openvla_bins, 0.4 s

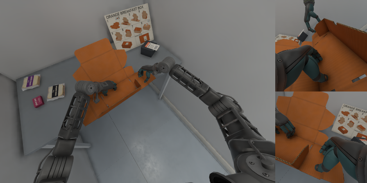R 37 -97 726, -26 61 75, -61 -70 36, 45, tips 15 17 125, 21 77 125, 4 77 126, -12 77 122. L -196 2 710, -11 37 92, -75 58 -32, 55, tips 15 -12 125, 21 -81 125, 4 -82 125, -13 -82 122. Base. Camera 1436, 0 -50 -87

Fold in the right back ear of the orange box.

106 66 157 92 78 170 120 128 128 128 128 128 128 128 128 128 128 128 128 128 128 128 128 128 128 163 128 128 128 128 128 128 128 128 128 128 128 128 128 128 128
